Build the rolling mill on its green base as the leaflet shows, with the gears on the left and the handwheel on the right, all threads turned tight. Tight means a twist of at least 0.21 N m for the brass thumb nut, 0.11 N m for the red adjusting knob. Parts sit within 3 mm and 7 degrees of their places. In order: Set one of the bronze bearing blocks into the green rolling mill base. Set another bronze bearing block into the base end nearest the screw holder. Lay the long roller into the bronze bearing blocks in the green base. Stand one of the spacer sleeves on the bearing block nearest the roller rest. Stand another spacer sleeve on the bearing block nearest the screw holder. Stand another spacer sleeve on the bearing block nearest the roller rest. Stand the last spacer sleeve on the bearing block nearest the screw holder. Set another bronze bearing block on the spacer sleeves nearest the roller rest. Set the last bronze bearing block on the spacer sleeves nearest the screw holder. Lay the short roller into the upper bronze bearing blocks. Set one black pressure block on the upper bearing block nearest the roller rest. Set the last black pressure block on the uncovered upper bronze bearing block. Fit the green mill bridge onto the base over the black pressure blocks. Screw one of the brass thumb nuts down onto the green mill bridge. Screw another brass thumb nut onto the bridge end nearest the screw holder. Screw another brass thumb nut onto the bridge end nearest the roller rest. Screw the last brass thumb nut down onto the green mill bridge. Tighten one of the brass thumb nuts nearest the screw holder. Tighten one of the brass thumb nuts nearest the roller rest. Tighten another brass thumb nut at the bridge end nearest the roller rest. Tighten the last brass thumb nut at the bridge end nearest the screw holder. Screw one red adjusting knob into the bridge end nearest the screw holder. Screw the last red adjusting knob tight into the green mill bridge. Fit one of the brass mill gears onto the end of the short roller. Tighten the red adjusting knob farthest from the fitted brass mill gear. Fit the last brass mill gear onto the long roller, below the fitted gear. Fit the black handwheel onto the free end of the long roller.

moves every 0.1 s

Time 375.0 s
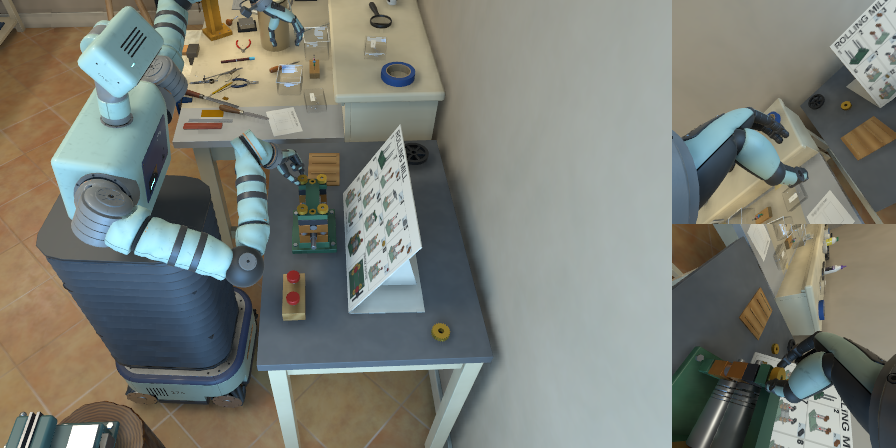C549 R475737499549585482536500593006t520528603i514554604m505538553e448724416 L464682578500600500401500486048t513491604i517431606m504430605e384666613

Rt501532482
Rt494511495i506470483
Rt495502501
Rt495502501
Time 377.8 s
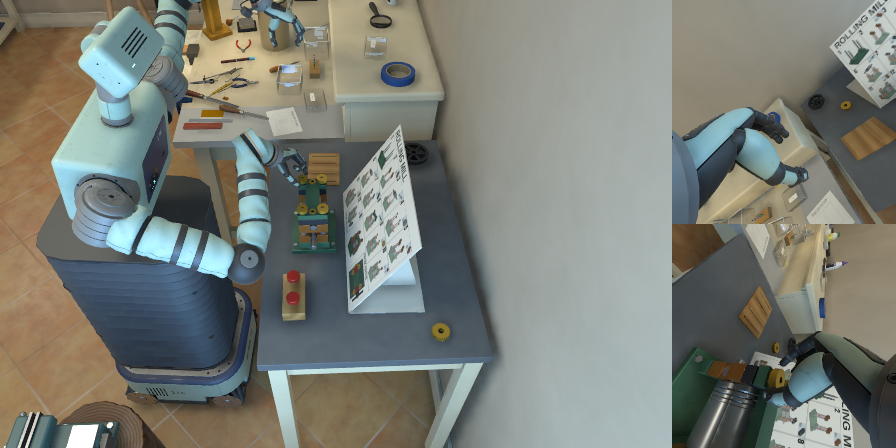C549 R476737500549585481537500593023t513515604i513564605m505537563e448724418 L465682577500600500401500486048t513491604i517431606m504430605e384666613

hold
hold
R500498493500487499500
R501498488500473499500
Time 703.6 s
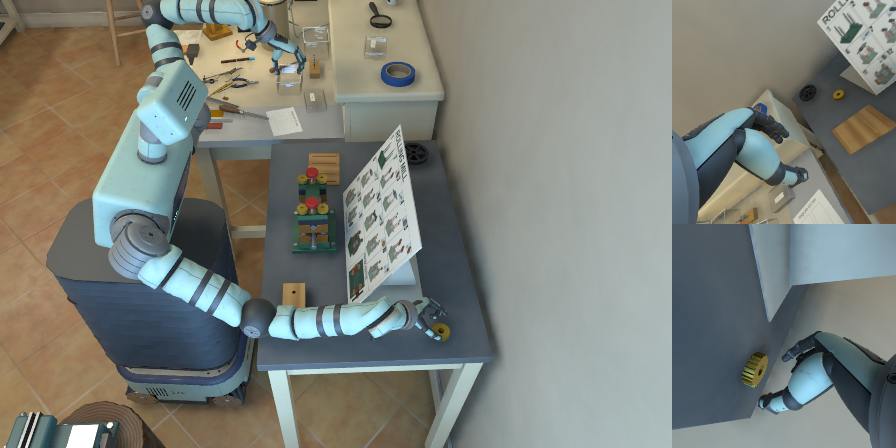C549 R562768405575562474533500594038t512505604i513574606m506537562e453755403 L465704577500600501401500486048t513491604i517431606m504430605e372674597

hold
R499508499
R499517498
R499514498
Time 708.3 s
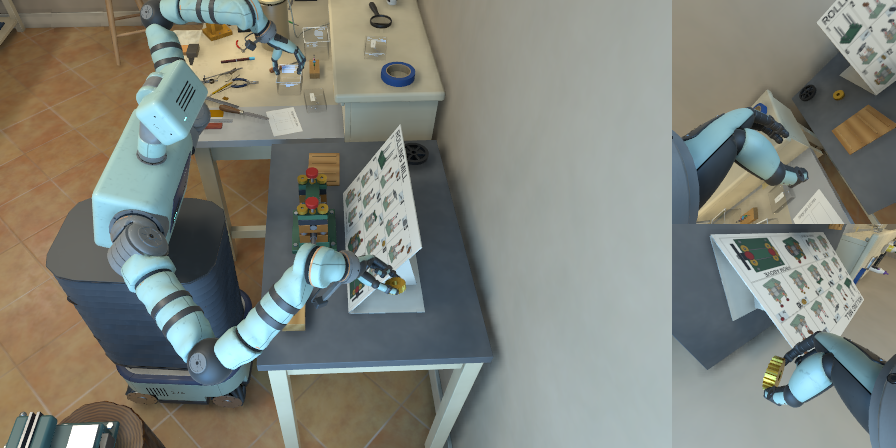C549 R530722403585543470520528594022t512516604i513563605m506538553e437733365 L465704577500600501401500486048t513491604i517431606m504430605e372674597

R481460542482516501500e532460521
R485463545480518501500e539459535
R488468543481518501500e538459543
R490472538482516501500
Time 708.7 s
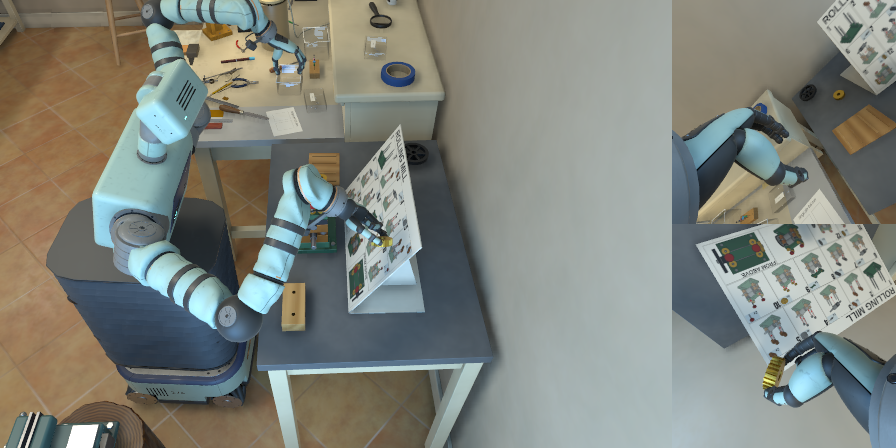C549 R523706421572531438541553574022t512516604i513563605m506538553e451714378 L465704577500600501401500486048t513491604i517431606m504430605e372673597

R493478531485513501500
R495483522489509500500
R496490511494505500500
hold
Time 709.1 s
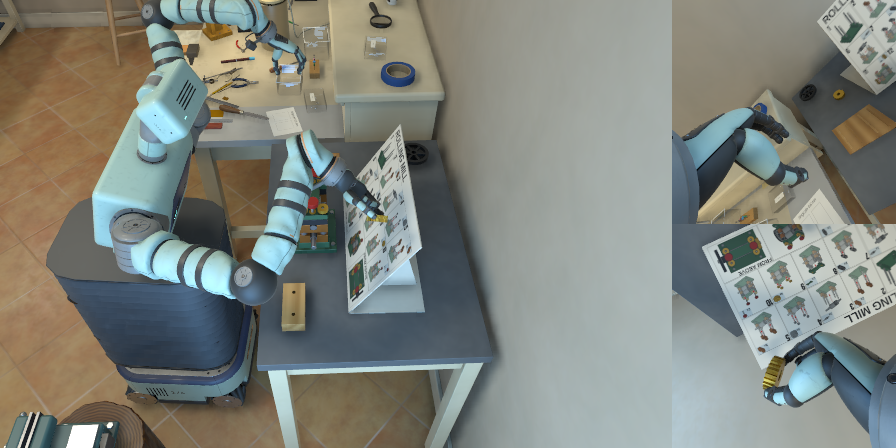C549 R521699431561519423551565556022t512516604i513563605m506538553e458704392 L465705578500600501401500486048t513491604i517431606m504430605e372673597

Rt503522494i502478494
hold
hold
hold
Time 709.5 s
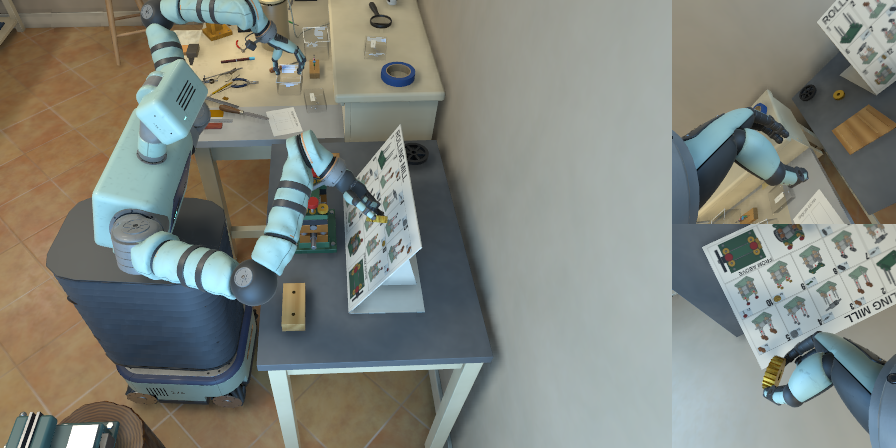C549 R521699431561519423551565557022t513516604i513563605m506538553e458704392 L465704577500600501401500486048t513491604i517431606m504430605e372673598

B500504504
B501516515
B501532529
B501544541
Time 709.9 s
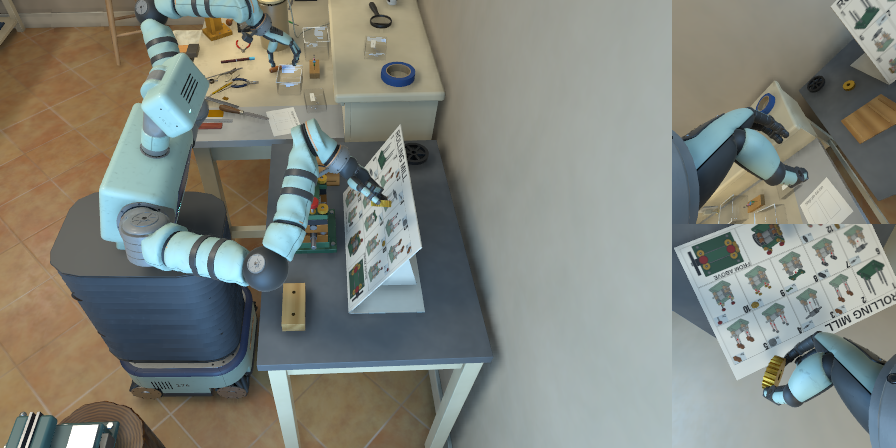C549 R525700448566520428547565560022t513516604i513563605m506538553e463704403 L460704591500600501402500480048t513491604i517431606m504430605e367674605

B501549546
B501548545
B500540538
B500526525
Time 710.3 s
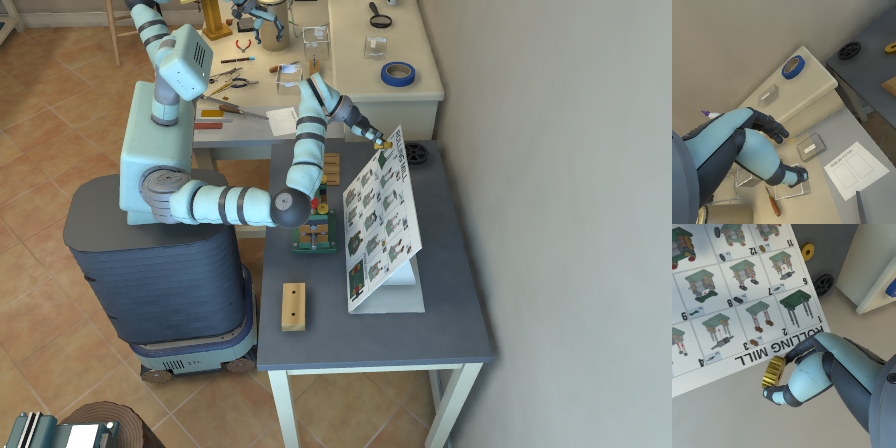C549 R528699493575518436539566565022t513516604i513563605m506538553e473704438 L445705626500600500405500468048t513491604i517431606m504430605e351674625

B500510510
hold
hold
hold
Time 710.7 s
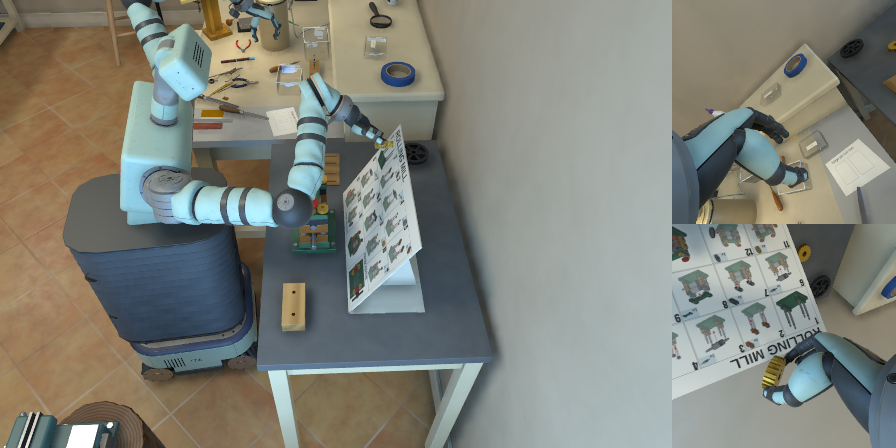C549 R528700491575519437538565566022t513516604i513563605m506538553e474704442 L445704624499600501406500467048t513491604i517431606m504430605e349673627

hold
hold
hold
hold
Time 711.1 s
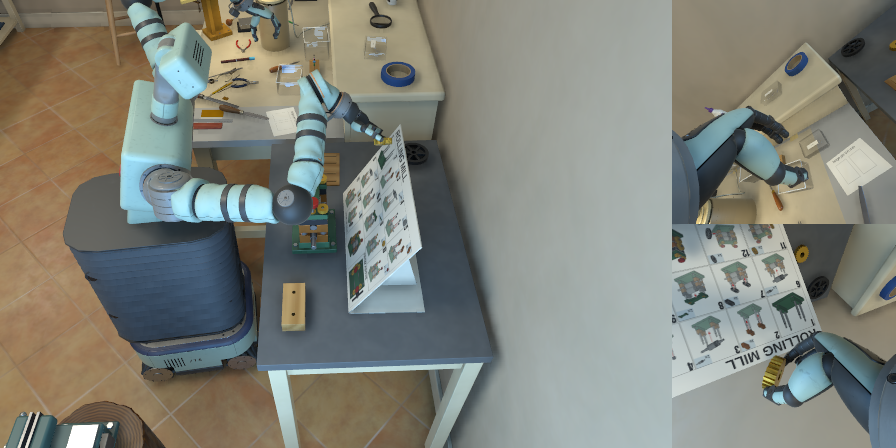C549 R528699494575519437538565565022t513516604i513563605m506538553e474704442 L444705626500600500406500467048t513491604i517431606m504430605e349674627

hold
hold
Re502506504
Re506523512
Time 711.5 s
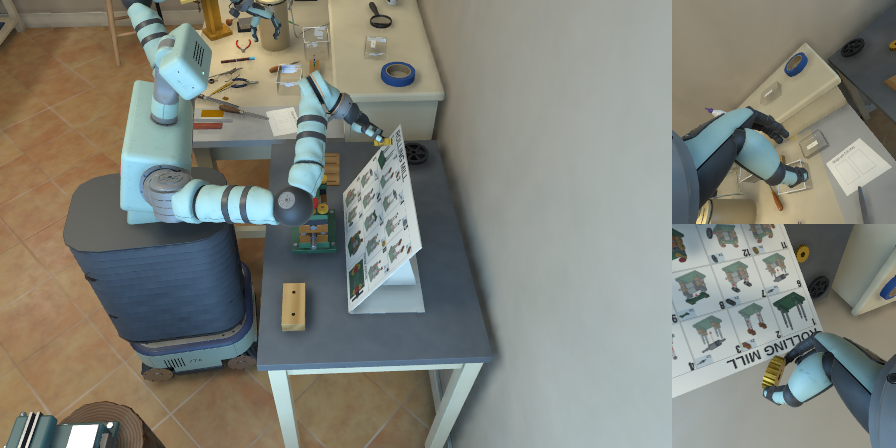C549 R528699493575519437538565566022t513516604i513563605m506538553e475705443 L444704626500600500406500467048t513491604i517431606m504430605e349674627

R498498500e508539523
Re507545531
Re503545537
Re499543543
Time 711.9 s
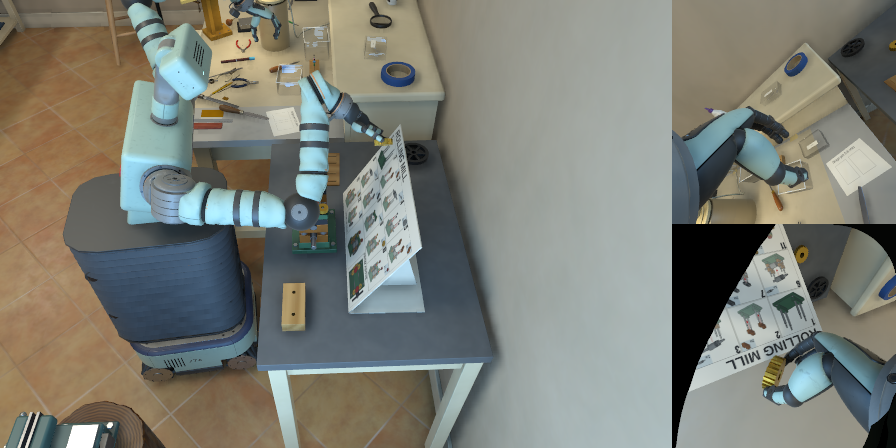C549 R528699493576520437538565566022t513516604i513563605m506538553e477722455 L444704626500600500406500467048t513491604i517431606m504430605e349674627

R498498499e495537545
R497498499500500500500
R499498500500500500500
Rt500522494
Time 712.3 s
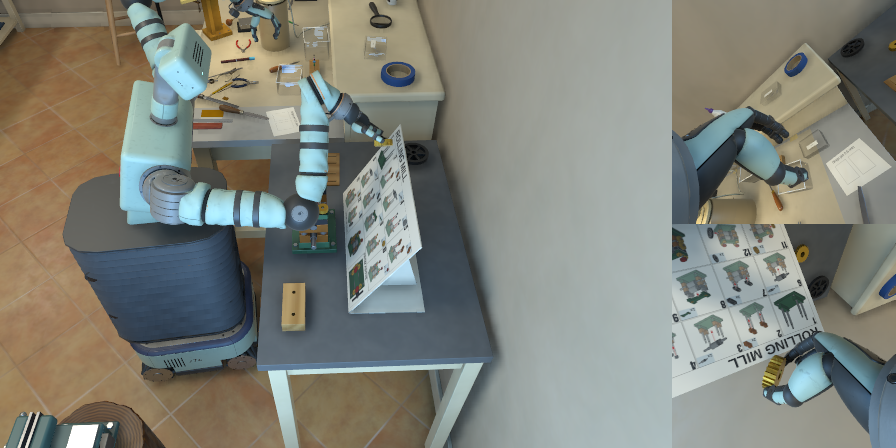C549 R528699492575520437538565566022t513516604i513563605m506538553e477724457 L444704626500600501406500467048t513491604i517431606m504430605e349673627

L499498500
hold
R497496501 L499498500
R496489501500500499500e498479488 L497492500e498486493
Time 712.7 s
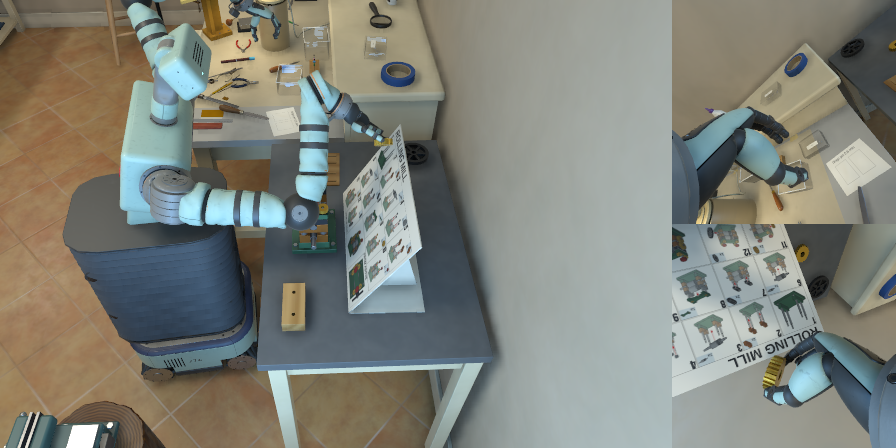C549 R528698493576520438538565566022t512517604i513563605m506538553e477724457 L444704626499600500406500467048t513491604i517431606m504430605e349673627

R495479501e493456475 L496482500500500499500e495470488
R494474498e488447475 L495475498e497464492
R495477497e486452480 L496477498e501465497
R500486498e488462485 L500485499e505471501
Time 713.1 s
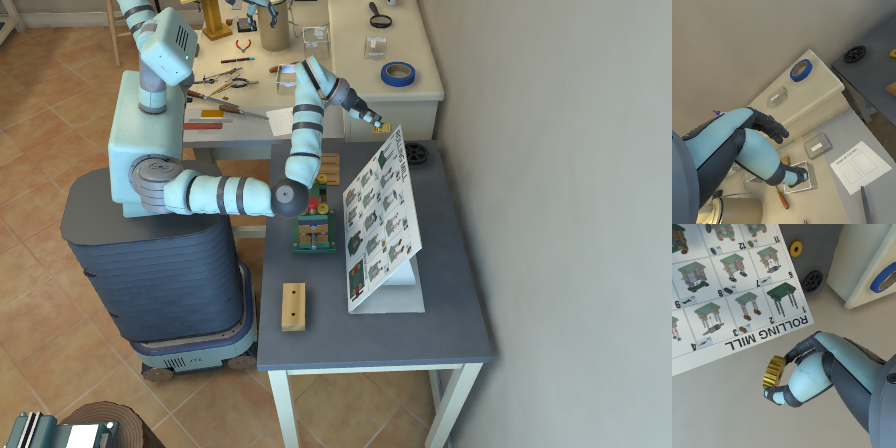C549 R526689493576518437539564566022t512517604i513563605m506538553e473703447 L443695626500600501406501467048t513491604i517431606m504430605e347659623

R504497499e492476489 L504495500500500501500e507482501
R504503500e497490494 L504501500
R502502499500500501500
R499497499
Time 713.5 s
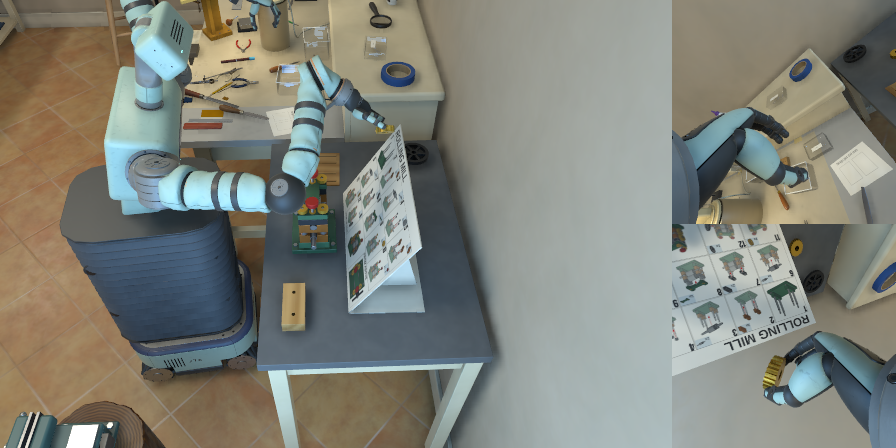C549 R528689493575519437539565566022t512517604i513563605m506538553e471696444 L445695626499600500406499467048t513491604i517431606m504430605e348655623

hold
hold
Le503507509
Le506517520
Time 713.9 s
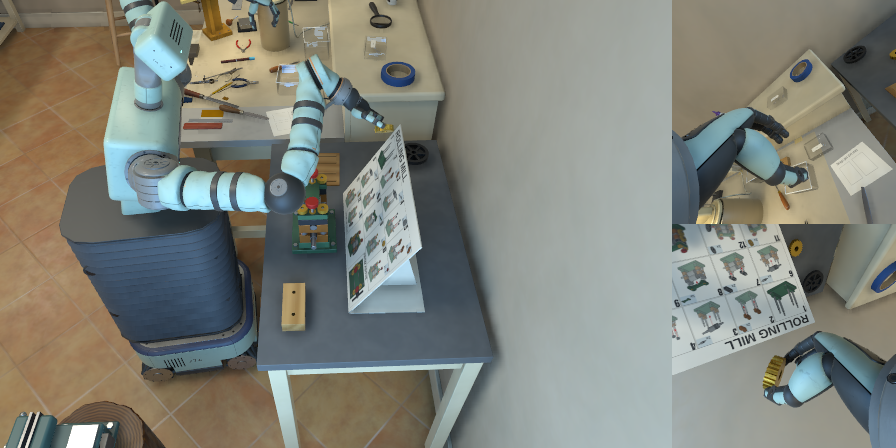C549 R528689493575519437539565566022t512517604i513563605m506538553e471696444 L444694626500600501406500467048t513491604i517431606m504430605e348656624

Le508522524
Le509522524
L499498499e511521523
L510501490500504500500e523517522
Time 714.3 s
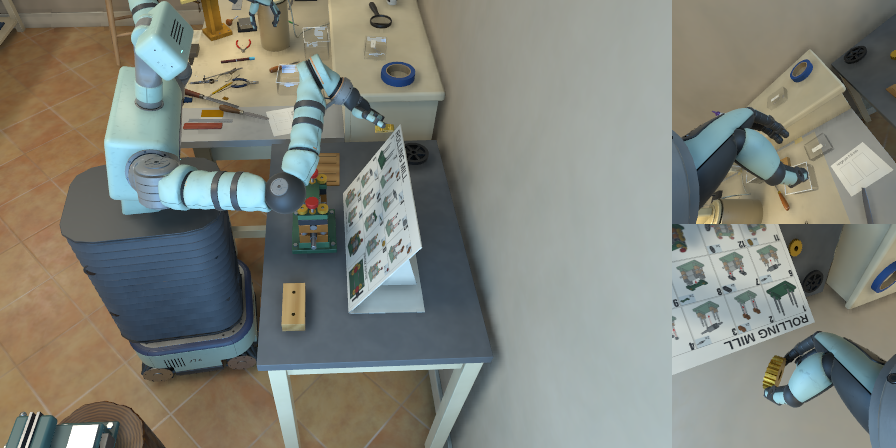C549 R528689493575519437539565566022t512517604i513563605m506538553e471696444 L445694625500600500405500468048t513491604i517431606m504430605e351666634

L524506479500509500500e539517524
L534509473500512500500e554526528
L538510471500513500500e571543531
L538511470500513499500e578553524
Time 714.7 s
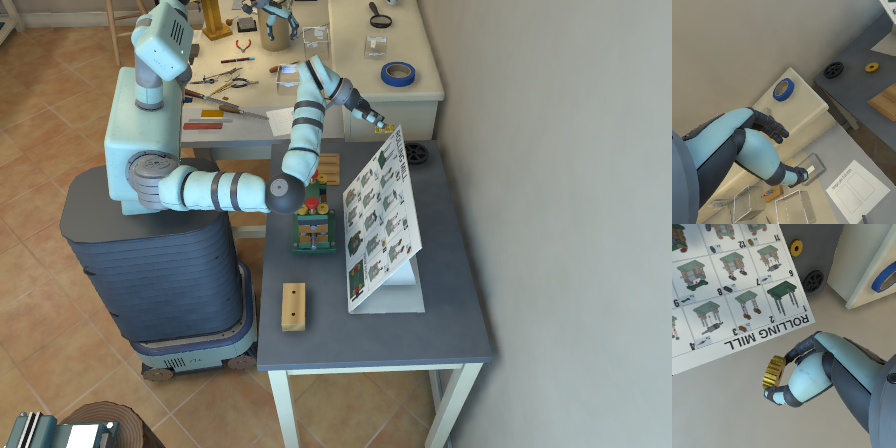C549 R528689493575519437539565566022t512517604i513563605m506538553e471696444 L461699614499600500401499485048t513491604i517431606m504430605e374678646

L539510469500513499500
L538509467500514499500
L538509466500514499500
L538510467500514499500
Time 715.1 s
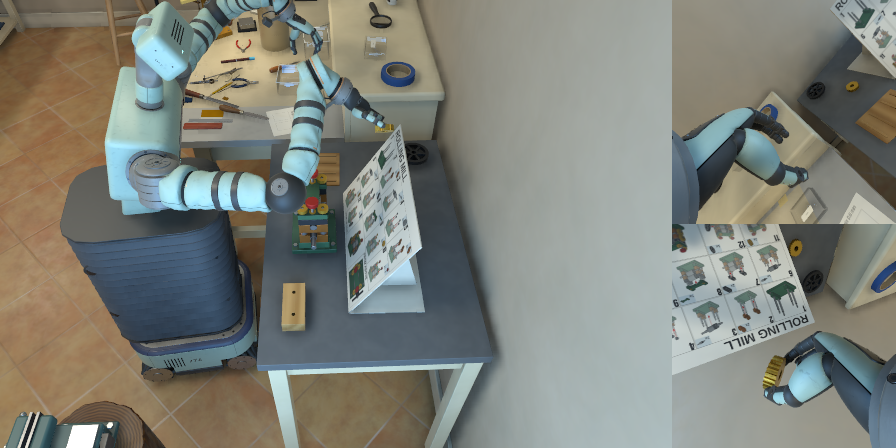C549 R528689493575519437539565566022t512517604i513563605m506538553e471696444 L476703602500600500400500504048t513491604i517431606m504430605e403694646

L539510468500514499500
Rt503522494 L537510470500513499500
L534510472499512499500
L528508477499511499500
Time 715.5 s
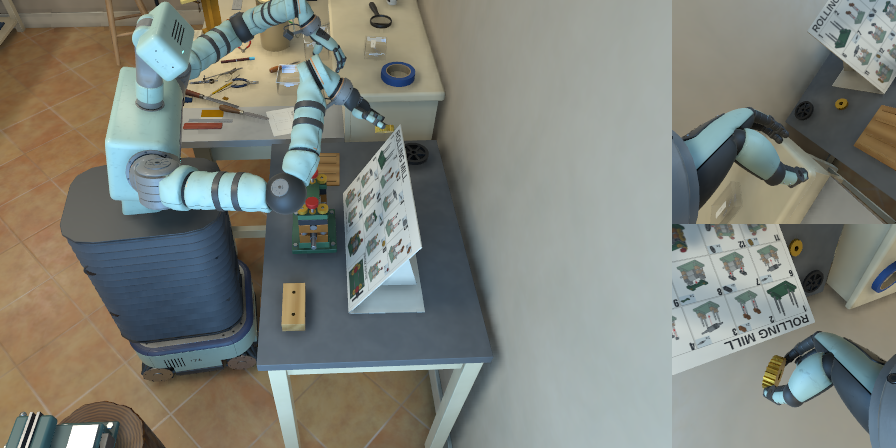C549 R528689493575519437539565566022t513516604i513563605m506538553e471696444 L495709588500600500403500525048t513491604i517431606m504430605e423702637

L521505482500508499500
L514503488500505499500
L508501492500504499500
L505500494
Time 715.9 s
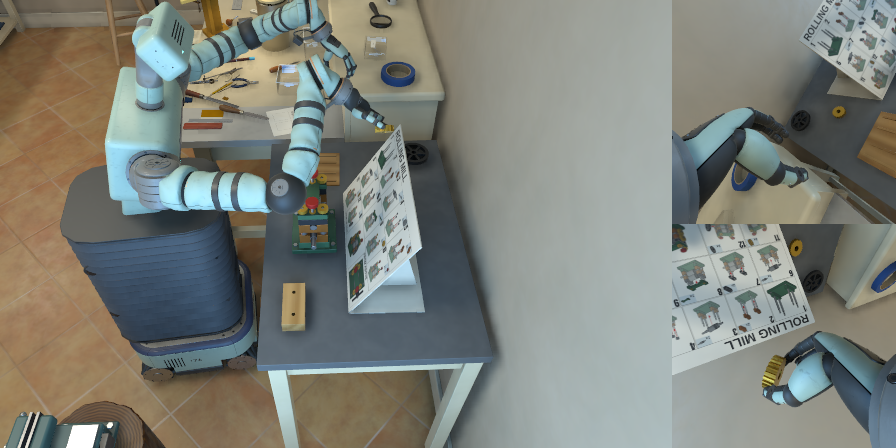C549 R528689493575519437539565566022t513516604i513563605m506538553e471696444 L501711583500600500405500533048t513491604i517431606m504430605e430705631

L505500495500502499500
L505500495500502499500
Rt500522494 L505500495500502500500
L503500497
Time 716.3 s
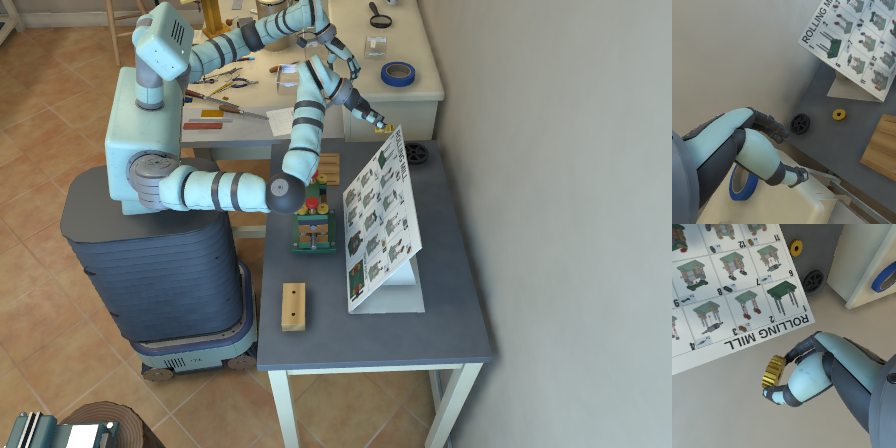C549 R528689493575519437539565566022t513516604i513563605m506538553e471696444 L504712581500600500407500536048t513491604i517431606m504430605e432705629

L500499498
Le503506496
hold
hold
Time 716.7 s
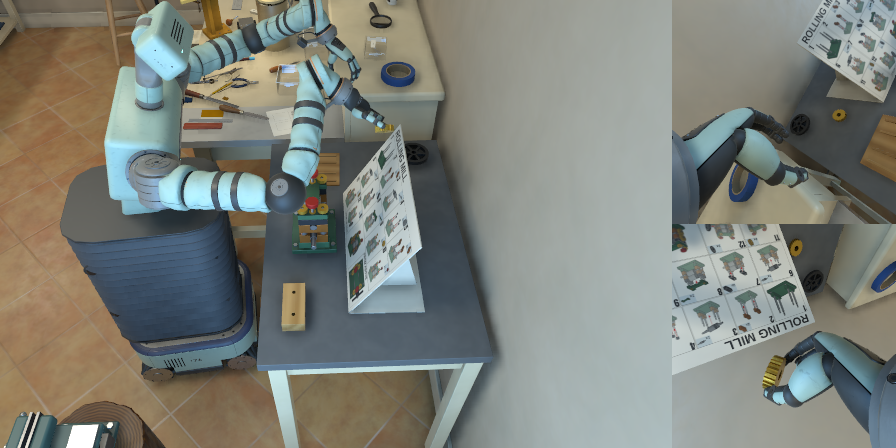C549 R528689493575519437539565566022t512517604i513563605m506538553e471696444 L504712581500600500407500536048t513491604i517431606m504430605e433707628

hold
R498495499 L499495500e499495500
R497488499e497489500 L498488499500501499500e496485501
R496481499e494480499 L496482499e494478500
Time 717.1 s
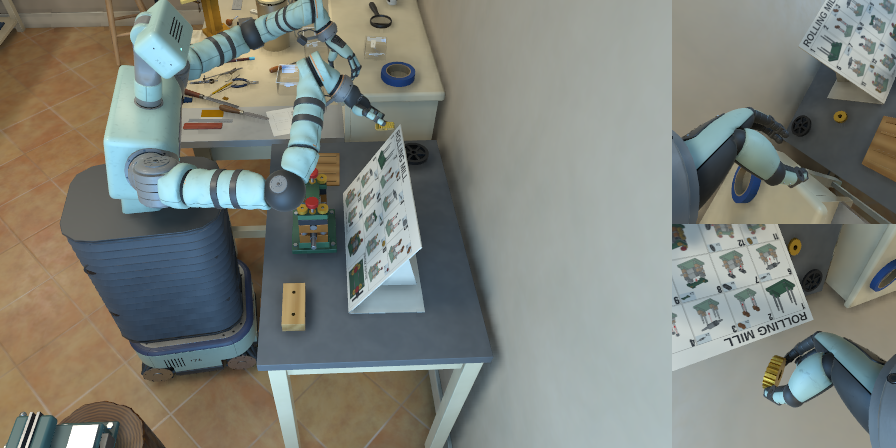C549 R528686493575519437539565566022t512517604i513563605m506538553e470693444 L504709581501600500407501536048t513491604i517431606m504430605e432703628

R495477499e492477500 L496478499e494474497
R496474499e491475501 L497474500e494471495
R498473499e491474502 L498472500e495470494
R499476500500499500500e492476502 L499475499e496473494
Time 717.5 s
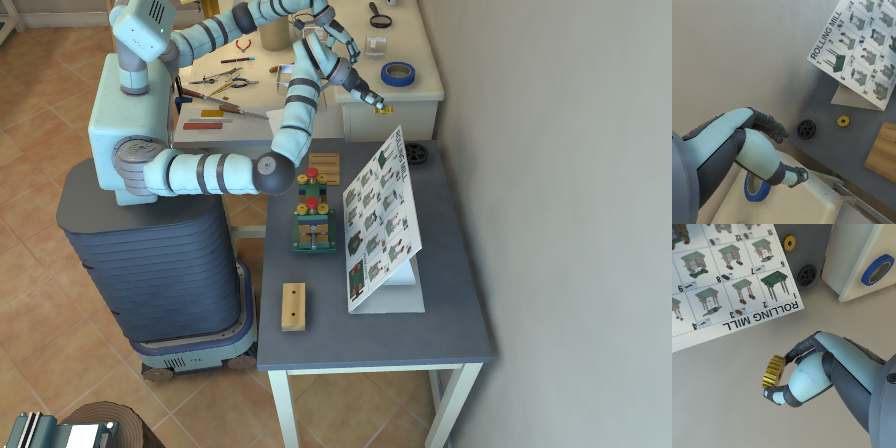C549 R527674492575519437539565566022t512517604i513563605m506538553e466681444 L503697581501600500407501536048t513491604i517431606m504430605e428690627

R499480500e493480502 L500480499e496478494
R499479500e493480502 L500480500e496477494
R499478499e493478503 L499478500e496476495
R498480500e494480502 L498480499e497479495
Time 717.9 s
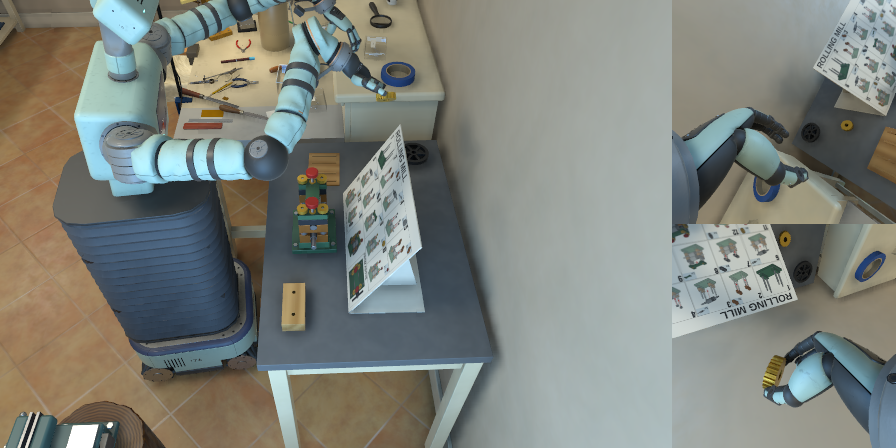C549 R527665492576519437538565566022t512517604i513563605m506538553e463671444 L503688581501600500407501536048t513491604i517431606m504430605e426678625

R498481500e495483503 L499481499e498482495
R499483499e495485503 L500483499e498484495
R499482499e495483503 L500482500e498482495
R499483500e495483503 L499483500e497483495
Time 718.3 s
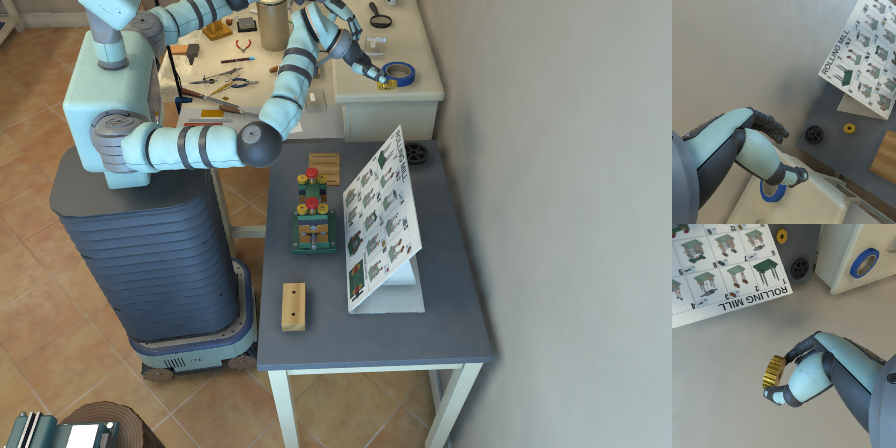C549 R527658493576519438538565566022t512517604i513563605m506538553e460662445 L504681581501600500407501536048t513491604i517431606m504430605e425669624

R498481500e495482503 L498481499e498481495
R498481499e495482503 L498481499e498481495
R499481499e496482504 L499480499e499480494
R500481500e496482504 L500481500e499480494
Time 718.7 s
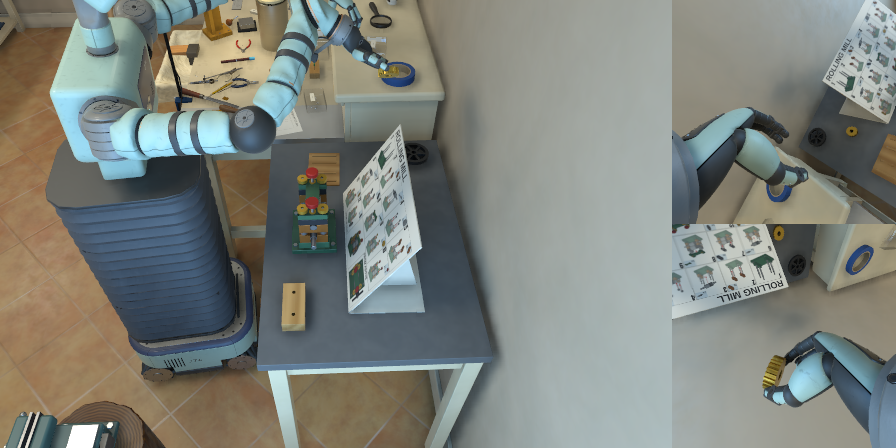C549 R527651493576519438538565566022t512517604i513563605m506538553e458654446 L504674581501600500407501536048t513491604i517431606m504430605e423660622

R499481500e496482504 L499482500e499481495
R499481499e496482504 L499482500e499481495
R499485499e497484503 L499484499e499482495
R499489500e498489503 L499489499e500486496
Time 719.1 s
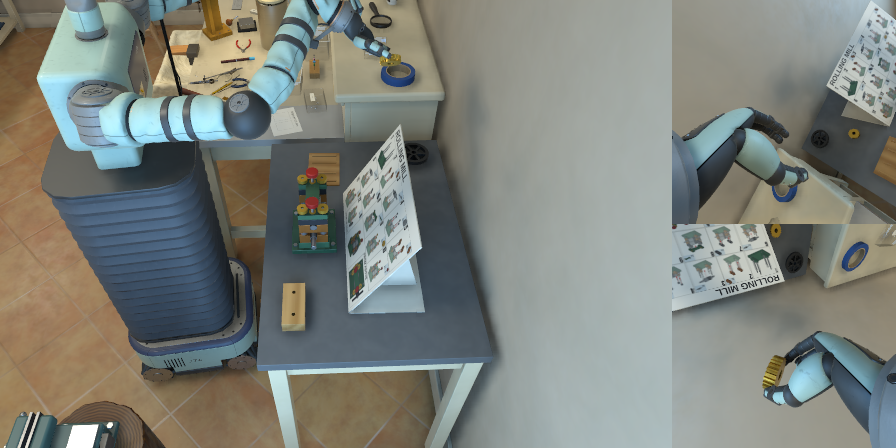C549 R528643493576519438538565566022t512517604i513563605m506538553e456646447 L504666581501600500407501537048t513491604i517431606m504430605e422652621

hold
R499499499500500501500 L500499500
hold
L499497499500500500500
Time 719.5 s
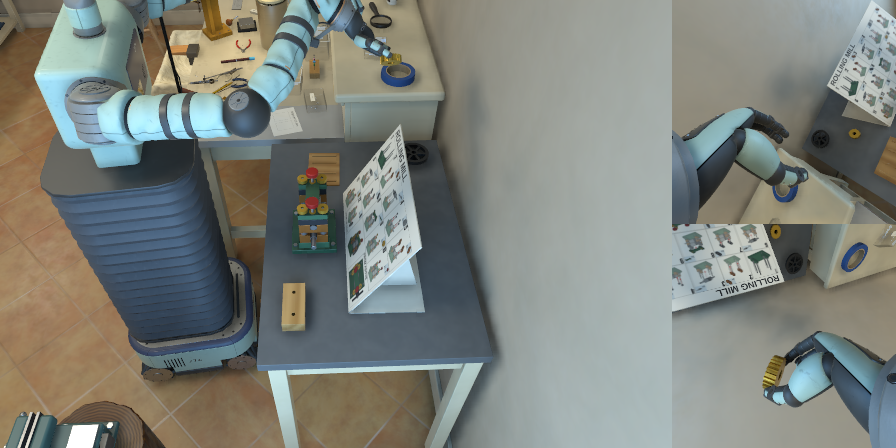C549 R528643493576520438538565566022t512517604i513563605m506538553e456645447 L505666581501600500407501536048t513491604i517431606m504430605e422650620

hold
R497497499
R493507501499499502500
R487520505497498506500
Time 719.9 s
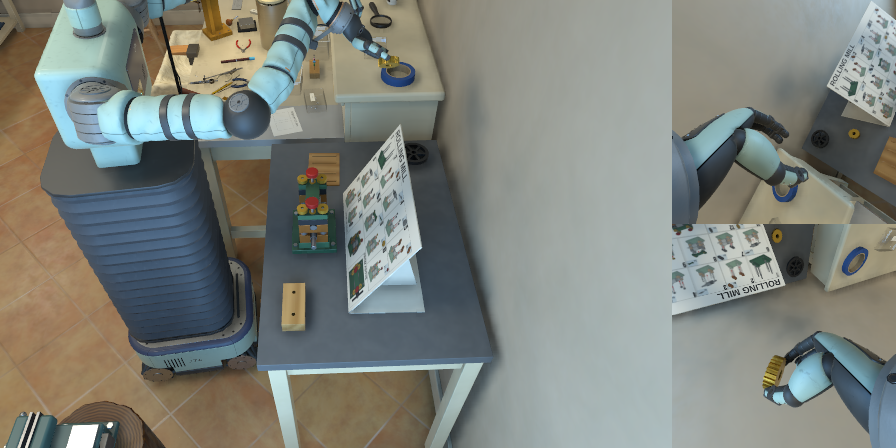C549 R527645493576520438536566566022t512517604i513563605m506538553e456646447 L504666581501600500407501536048t513491604i517431606m504430605e422650620

R482533509495496509500
R477544511493495511500
R474551512492494512500
R474553512491494512500
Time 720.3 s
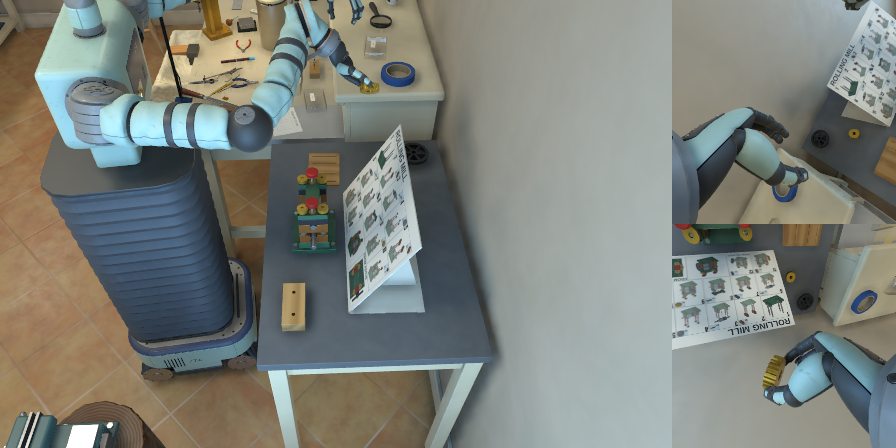C549 R517668499577527442518578559022t512517604i513563605m506538553e456654446 L504666581501600500407501536048t513491604i517431606m504430605e422650620

R474554512490495511500
R474555512490496510500
R474555512490496509500
R474555512490495509500
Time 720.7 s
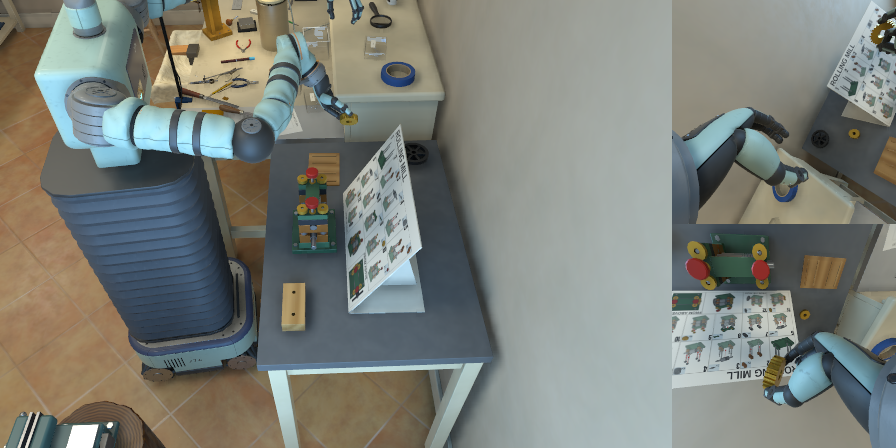C549 R506693504577528443502589546022t512517604i513563605m506538553e456664450 L504666581501600500407501536048t513491604i517431606m504430605e422650620

R475555511491495509500
R475555511491495508500
R475555511490494508500
R475555510490493509500
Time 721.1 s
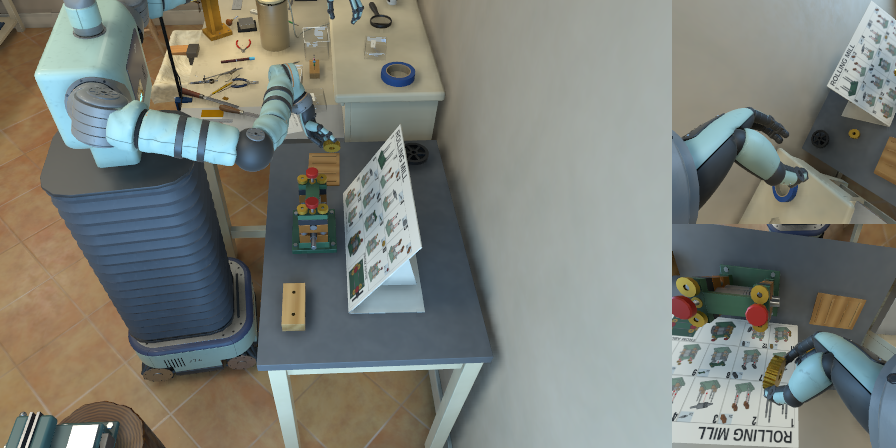C549 R495719510578529445487594532022t512517604i513563605m506538553e454676457 L504666581501600500407501536048t513491604i517431606m504430605e422650620

R475554509490492509500e488532517
R475553508489492508500
R478547505490493507500
R481540501492493505500
